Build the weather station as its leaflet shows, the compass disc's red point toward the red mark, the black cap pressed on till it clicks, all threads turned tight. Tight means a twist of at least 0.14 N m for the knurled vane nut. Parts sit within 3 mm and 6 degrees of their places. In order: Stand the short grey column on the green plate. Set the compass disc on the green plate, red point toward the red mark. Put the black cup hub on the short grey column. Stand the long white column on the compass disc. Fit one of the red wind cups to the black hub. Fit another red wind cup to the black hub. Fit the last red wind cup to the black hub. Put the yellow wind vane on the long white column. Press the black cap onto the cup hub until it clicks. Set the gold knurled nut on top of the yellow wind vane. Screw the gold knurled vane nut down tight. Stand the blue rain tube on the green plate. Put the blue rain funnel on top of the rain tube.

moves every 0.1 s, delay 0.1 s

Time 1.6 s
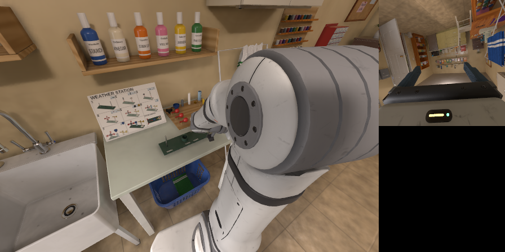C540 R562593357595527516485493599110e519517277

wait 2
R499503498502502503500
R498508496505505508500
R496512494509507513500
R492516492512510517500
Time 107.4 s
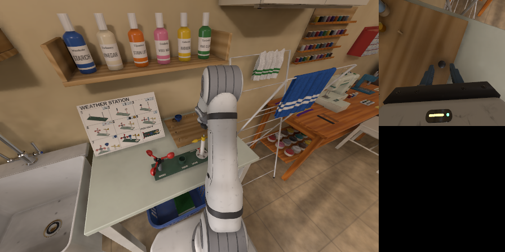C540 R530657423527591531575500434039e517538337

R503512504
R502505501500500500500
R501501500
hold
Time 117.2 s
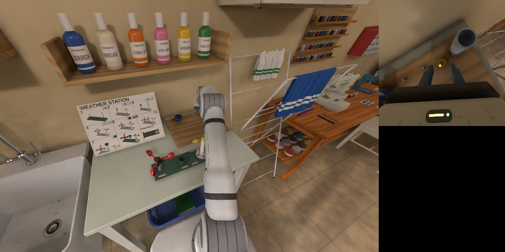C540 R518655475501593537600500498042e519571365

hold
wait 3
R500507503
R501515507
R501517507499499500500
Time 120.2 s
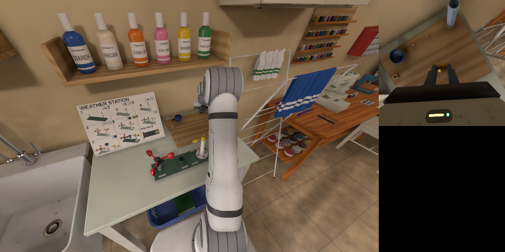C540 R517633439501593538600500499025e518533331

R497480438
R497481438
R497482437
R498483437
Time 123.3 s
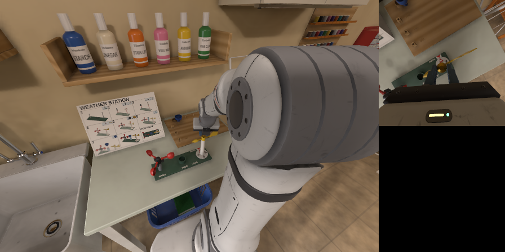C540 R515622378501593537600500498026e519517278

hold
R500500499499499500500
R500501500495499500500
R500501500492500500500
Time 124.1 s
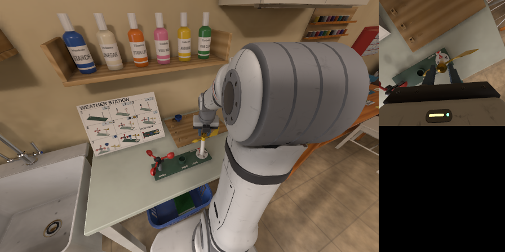C540 R515623378501598521600500499032e519518287

R500501500488500500500
R500500500489500500500
R500500500491500500500
R500500500494488500500
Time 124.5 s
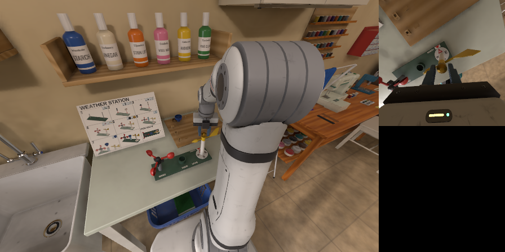C540 R515623378501600505600499499032e518519293

R500500500497466500500
R500500500499451500500
R500500499500446500500
R500500500500445500500
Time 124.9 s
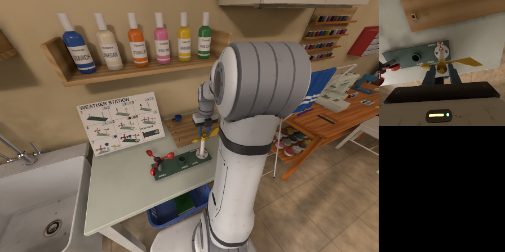C540 R515623378500600500587500550032e518519296

R500500500500445500500
R500500500500445500500
R500499500500445500500
R500499500500445500500
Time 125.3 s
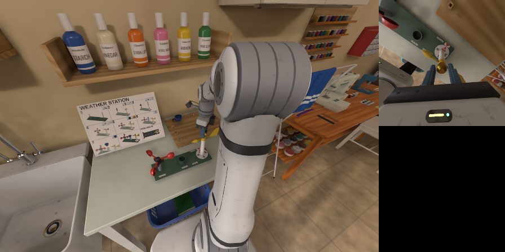C540 R515623378500600500521500598032e518519296

R500500500500445500500
R500500500500445500500
R500500500500445500500
R500500500500458500468
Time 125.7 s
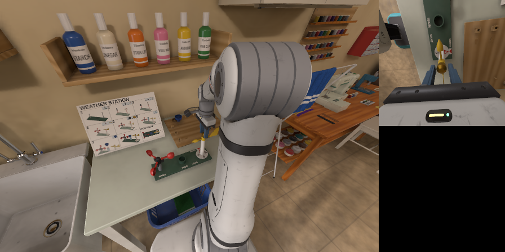C540 R515623378500600500451500587032e518519296

R500500500500480500500
hold
hold
hold
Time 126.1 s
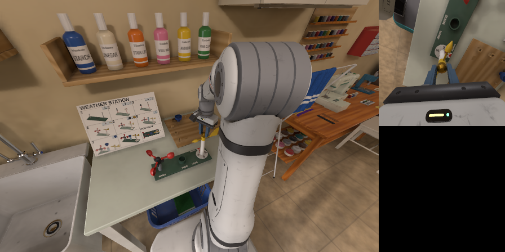C540 R515623378500600500422500562025e518519296

hold
R500500500500513500500
R500500500500537500500
R500500500500553500500
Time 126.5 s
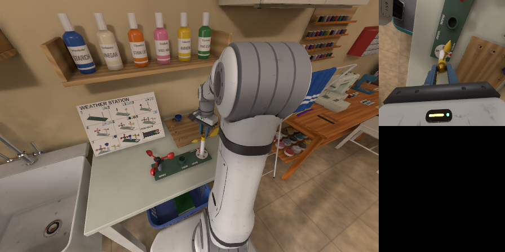C540 R515623378500600500432500573024e518519296

R500500500500558500500
R500500500500558500500
R500500500501558500500
R500500500501559500500
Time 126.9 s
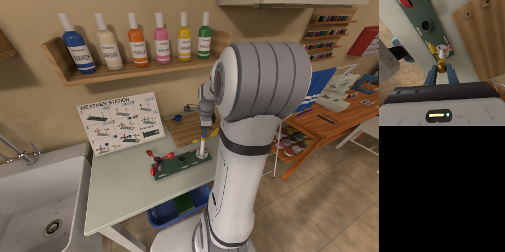C540 R515623378500600500512500599024e518519296

R500500500500559500500
R500500500500559500500
R500500500500558500500
R500500500500558500500
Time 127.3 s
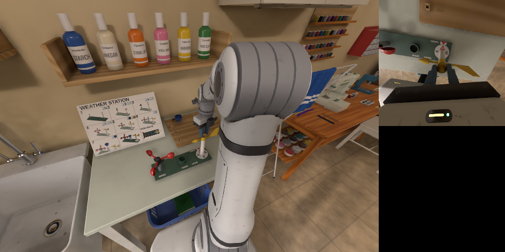C540 R515623378500600500585500553024e518519296

R500500500500559499500
R500500500500559499500
R500500500500559499500
R500500500500558499500
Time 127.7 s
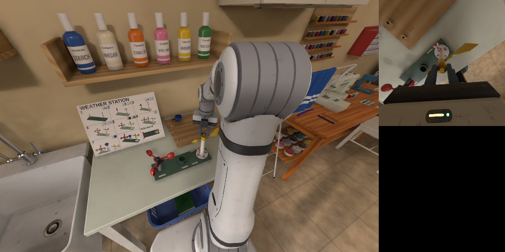C540 R515623378500600500591500458024e518519296

R500500500500558499500
R500500500500559499500
R500500500500559500500
R500500500500558500500
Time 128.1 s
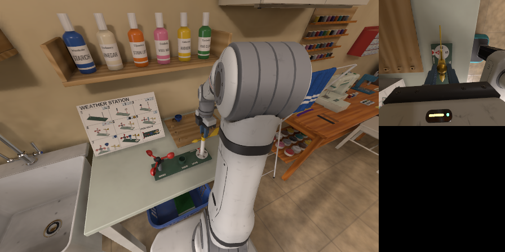C540 R515623378500600500525500403024e518519296

R500500500500558500500
R500500500500559500500
R500500500500559500500
R500500500500559500500
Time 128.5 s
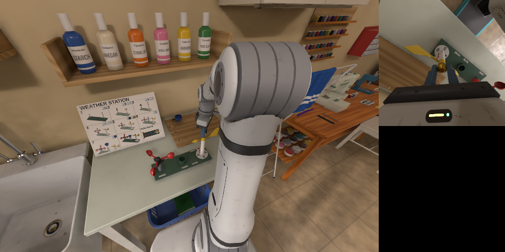C540 R515623378500600500450500413024e518519296

R500500500500559500500
R500500500500545500500
R500500500500522500500
hold
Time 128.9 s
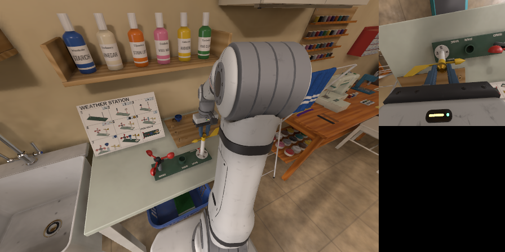C540 R515623378500600500405500468024e518519296

hold
R500500500500500500510
R500500500500500500507
hold
hold
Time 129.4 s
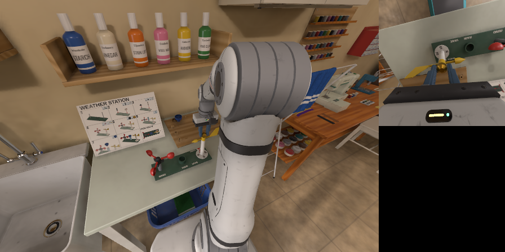C540 R515623378500600500405500470031e518519296

R500500500500495500500
R500500500500475500500
R500500500500454500500
R500499500500444500500
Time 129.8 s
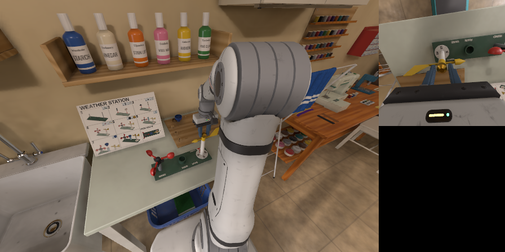C540 R515623378500600500411500455031e518519297

R500499500500442500500
R500500500500441500500
R500500500500441500500
R500500500500441500500
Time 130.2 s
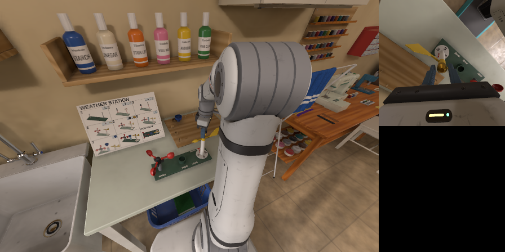C540 R515623378500600500487500401031e518519296

R500500500500442500500
R500500500499442500500
R500500500499441500500
R500500500500441500500
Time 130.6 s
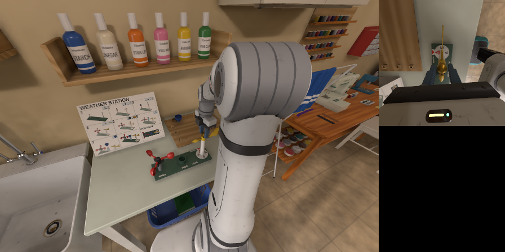C540 R515623378500600500568500427031e518519297

R500500500500442500500
R500499500500442500500
R500500500500441500500
R500500500500441500500
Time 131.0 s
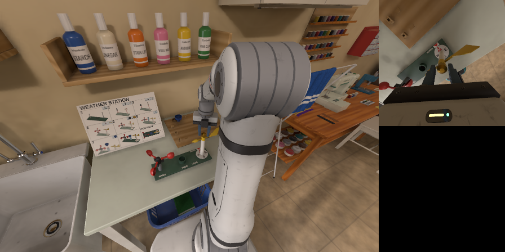C540 R515623378500600500600500495031e518519297

R500500500500442500500
R500500500500442500500
R501500500500442500500
R500499500500441500500
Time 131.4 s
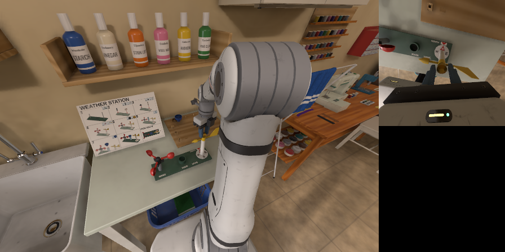C540 R515623378500600500558500581031e518519296

R500499500500441500500
R500500500500442500500
R500500500500442500500
R500500500500441500500
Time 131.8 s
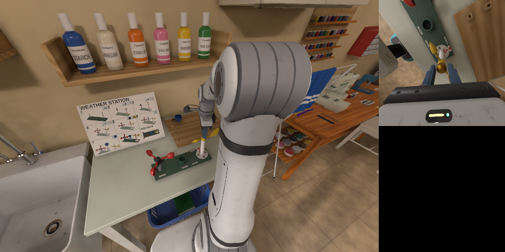C540 R515623378500600500474500597031e518519297

R500500499500445500469
R500500499500466500500
hold
hold
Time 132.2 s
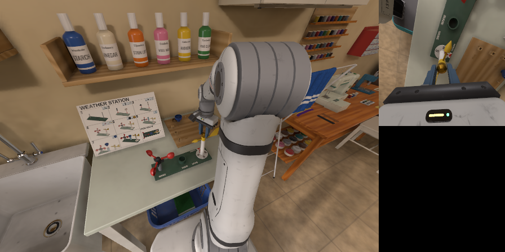C540 R515623378500600500423500563026e518519297

R500500501500504500500
R500500501500524500500
R500500501500546500500
R500500500500557500500
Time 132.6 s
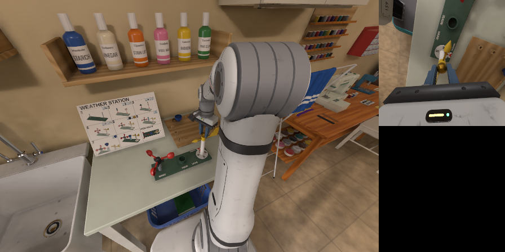C540 R515623378500600500439500579025e518519297

R500500500500559499500
R500500500500559499500
R500500500500559500500
R500500500500559500500
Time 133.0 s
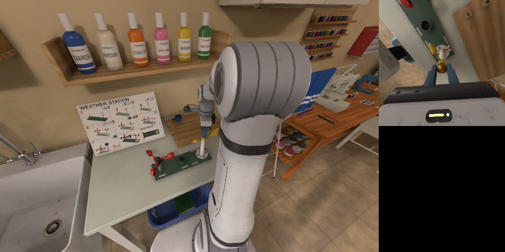C540 R515623378500600500512500599025e518519297

R500500500500559500500
R500500500500558500500
R500500500500558499500
R500500500500559500500
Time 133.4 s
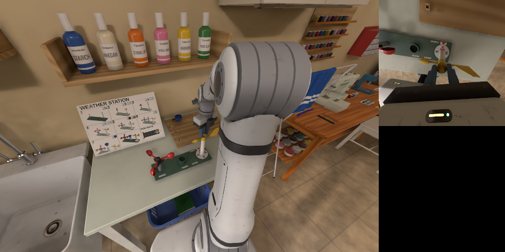C540 R515623378500600500584500554025e518519297

R500500500500559500500
R500500500500558499500
R500500500500558499500
R500500500500559499500
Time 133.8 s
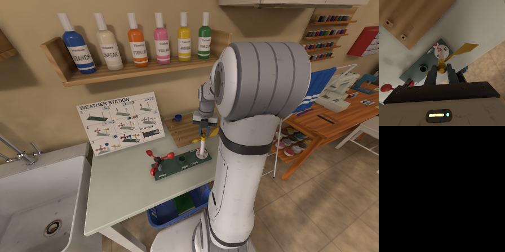C540 R515623378500600500591500459025e518519297

R500500500500559499500
R500500500500559500500
R500500500500558500500
R500500500500558500500
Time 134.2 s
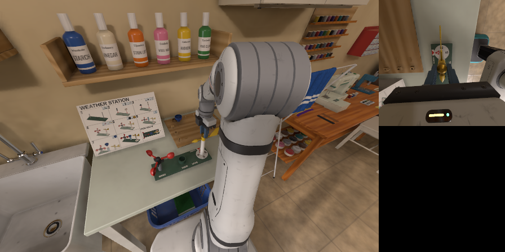C540 R515624378500600500536500407025e518519297

R500500500500559500500
R500500500500559500500
R500500500500558500500
R500500500500558500500
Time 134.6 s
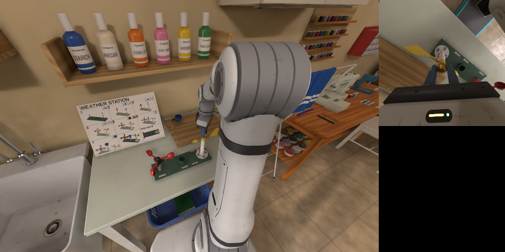C540 R515624378500600500441500419025e518519297

R500500500500555500500
R500500500500535500500
hold
hold
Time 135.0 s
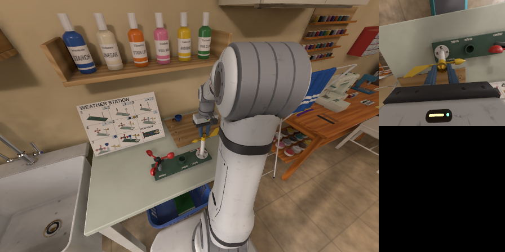C540 R515624378500600500405500468025e518519297

hold
R500500501500500500510
R500500501500500500507
hold
hold
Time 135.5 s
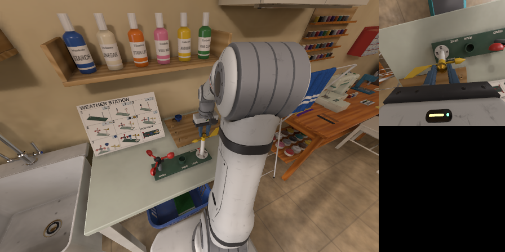C540 R515624378500600500405500470031e518519297

R500499499500487500500
R500499499500463500500
R500500500500447500500
R500500500500442500500
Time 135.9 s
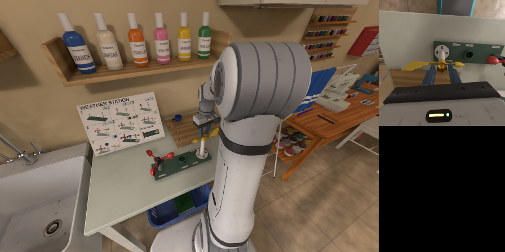C540 R515623378500600500422500438032e518519297

R500500500500442500500
R500500500500442500500
R500500500500441500500
R500500500500441500500
